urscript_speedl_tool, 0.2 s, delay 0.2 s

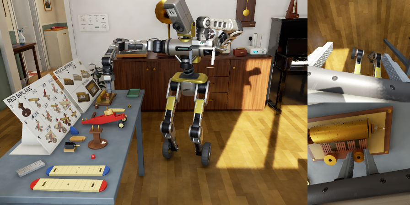R -326 554 1640, 0 100 0, -5 0 100, 23. L 257 307 1363, 0 100 0, -93 0 37, 110. Base. Camera 612, -1 37 93, 100 3 0

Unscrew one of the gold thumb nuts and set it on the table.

speedl(in_tool([0.000, 0.000, 0.000, 0.00, -0.01, -2.23]), a=5) # right
rq_move(228) # right
speedl(in_tool([0.000, 0.000, 0.000, 0.00, 0.00, 0.00]), a=5) # left
rq_move(0) # left
set_base([0.000, 0.000, 0.00])
